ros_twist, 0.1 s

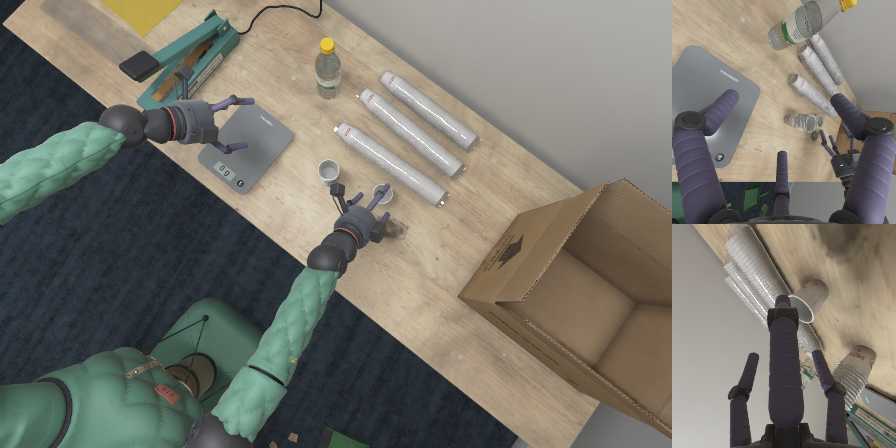R 895 -168 107, 80 1 -60, -60 -1 -80, 80. L 833 172 206, 69 -31 -66, 60 -26 75, 102. Camera 696 -194 1006, 10 7 -99, 62 -79 0

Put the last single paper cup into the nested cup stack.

right_twist: {linear: {x: 0.040, y: 0.003, z: -0.038}, angular: {x: 0.00, y: 0.00, z: 0.00}}
right_gripper: {position: 0.080}
left_twist: {linear: {x: 0.000, y: 0.000, z: 0.000}, angular: {x: 0.00, y: 0.00, z: 0.00}}
left_gripper: {position: 0.102}
